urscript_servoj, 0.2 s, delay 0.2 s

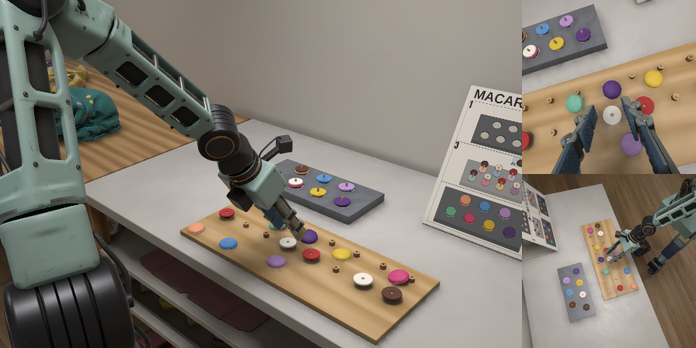R joints -56 34 -56 125 -108 -12 -38, 559 17 865, 52 -17 -84, -31 -95 0, 43. Torso joints 275. Camera -259 -383 1421, 78 43 -44, 47 -88 -3
servoj([-0.9821, 0.5937, -0.9722, 2.1753, -1.8819, -0.2037, -0.6548])
rq_move(175)
set_torso([0.275])

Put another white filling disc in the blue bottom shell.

servoj([-0.9323, 0.5881, -0.9080, 2.1771, -1.8356, -0.1697, -0.7065])
